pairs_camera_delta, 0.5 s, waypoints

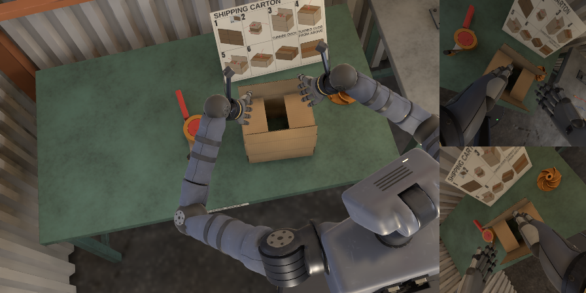R 204 -155 1456, -83 33 44, 39 -20 90, 30, tips 56 104 74, 27 144 97, 5 154 102, -17 142 102, -40 123 85. L 149 -115 1449, 95 9 31, 29 12 -95, 30, tips 56 -103 75, 27 -144 97, 5 -154 102, -18 -145 97, -40 -123 85. Base. Camera 1674, -12 -37 -92

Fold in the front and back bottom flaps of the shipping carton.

R: position x=-1 y=-4 z=+12 rotation rx=+3.5 ry=+1.3 rz=-20.8 grip=-1 thumb thumb_x=+1 thumb_y=+0 thumb_z=+0 index index_x=+0 index_y=-1 index_z=+1 middle middle_x=+0 middle_y=+0 middle_z=+0 ring ring_x=+0 ring_y=+3 ring_z=-4 little little_x=+0 little_y=+0 little_z=+0 | L: position x=+6 y=+41 z=-6 rotation rx=+7.8 ry=-3.8 rz=+20.3 grip=+1 thumb thumb_x=+0 thumb_y=+0 thumb_z=-1 index index_x=+0 index_y=+1 index_z=+0 middle middle_x=+0 middle_y=+0 middle_z=+0 ring ring_x=+0 ring_y=-1 ring_z=-1 | base forward=+0 left=+0 turn_left=+0.0
